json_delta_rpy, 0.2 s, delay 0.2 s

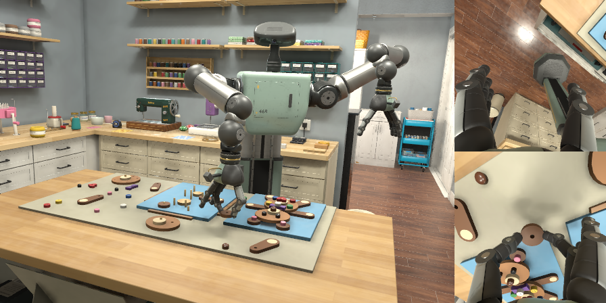R 670 -273 930, 1 0 -100, -76 -65 -1, 33, tips 0 -23 145, 23 88 140, 0 28 146, -23 88 140. L 372 351 1133, 0 0 -100, 0 -100 0, 126, tips 0 76 145, 23 -74 147, 0 -74 147, -23 -74 147. Base. Camera 1744 -443 1324, -97 14 -19, 14 99 4

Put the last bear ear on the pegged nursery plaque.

{"right": {"position": {"x": -26.2, "y": -21.7, "z": 0.2}, "rotation": {"roll": 0.0, "pitch": 0.1, "yaw": -16.7}, "grip": 0.14}, "left": {"position": {"x": 0.4, "y": 0.2, "z": -0.2}}}
